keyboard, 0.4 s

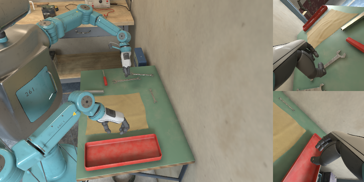R -65 664 495, 0 100 0, 99 0 14, 33, tips 15 23 124, 21 71 125, 4 71 125. L -43 739 966, 0 100 0, -25 0 97, 13, tips 18 -27 106, 18 -66 108, 6 -44 74. Base. Camera 788, 2 67 74, 100 -3 0

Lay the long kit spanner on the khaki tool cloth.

L> a1 f38 q1
